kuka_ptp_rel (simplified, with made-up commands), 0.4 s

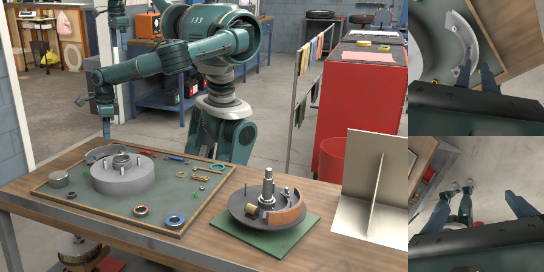R joints -4 123 21 131 -55 80 -135, 302 -287 1188, 0 0 -100, 0 -100 0, 110. L joints 87 21 -106 86 -94 71 55, 491 65 944, 5 -1 -100, -20 -98 0, 21. Torso joints 488. Base. Camera 810 1270 1444, -47 -79 -39, -86 51 0

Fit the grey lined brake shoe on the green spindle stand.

R: PTP_REL {A1 0.02, A2 -0.05, A3 -0.05, A4 -0.01, A5 -0.04, A6 0.02, A7 -0.03}
L: PTP_REL {A1 -1.02, A2 -1.76, A3 0.23, A4 -3.65, A5 1.74, A6 1.07, A7 -0.25}
